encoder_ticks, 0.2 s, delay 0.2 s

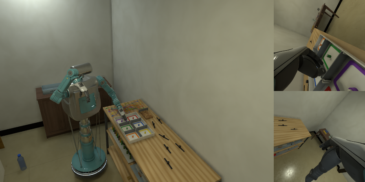R joints 115 31 -50 71 66 -115 30, 505 -258 638, 0 0 -100, 100 0 0, 96, tips 15 -12 123, 21 106 124, 4 106 125. L joints -10 39 -13 126 7 -59 10, 392 299 92, 22 29 -93, -92 36 -11, 12, tips 15 -33 125, 21 -60 125, 4 -60 125. Torso joints 447. Base. Camera 1710 -957 1406, -60 66 -46, 73 68 3
3351,2404,1482,2861,2793,737,2389,96,15,-12,123,21,106,124,4,106,125,1931,2493,1896,3479,2123,1374,2157,12,15,-33,125,21,-60,125,4,-60,125,447,0,0,2048

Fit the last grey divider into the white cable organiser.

3351,2404,1483,2861,2794,737,2389,96,15,-12,123,21,106,124,4,106,125,1966,2640,1978,3374,2385,1325,2105,12,15,-33,125,21,-60,125,4,-61,125,447,0,0,2048
